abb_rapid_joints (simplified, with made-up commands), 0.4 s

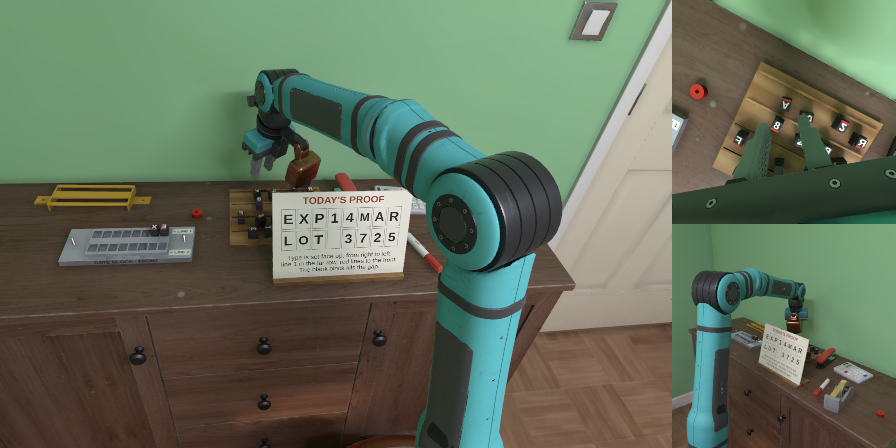R joints -29 7 98 4 60 160, 686 363 111, 20 19 -96, 73 -68 2, 31. Camera -249 284 745, 76 -9 -64, -4 -99 9
MoveAbsJ [-29.0,7.2,97.5,4.3,59.9,159.9], v10, fine, tool0;
g_MoveTo 30.7;

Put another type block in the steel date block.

MoveAbsJ [-26.2,7.8,102.1,5.8,53.0,162.3], v150, fine, tool0;
